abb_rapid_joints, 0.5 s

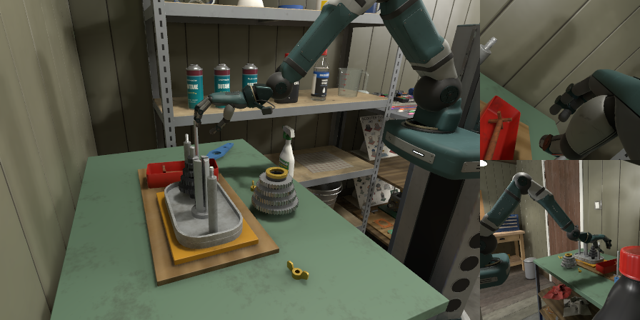R joints 6 31 112 -32 -2, 717 -50 946, 53 -7 -84, 84 -5 54, 30, tips 15 25 124, 24 69 126, 6 70 125. Torso joints 566. Camera 716 764 1176, -11 -92 -38, -99 12 1
MoveAbsJ [5.6,31.1,111.6,-32.3,-2.1], vmax, fine, tool0;
g_MoveTo 29.9;
Set_thumb [15.3,24.5,124.4];
Set_index [23.9,69.1,125.6];
Set_middle [6.5,69.7,124.8];
Set_torso [565.5];

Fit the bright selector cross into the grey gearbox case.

MoveAbsJ [6.8,30.2,102.3,-12.4,-17.5], vmax, fine, tool0;
g_MoveTo 29.6;
Set_thumb [15.5,25.0,124.5];
Set_index [23.8,69.0,125.6];
Set_middle [6.4,69.5,124.8];
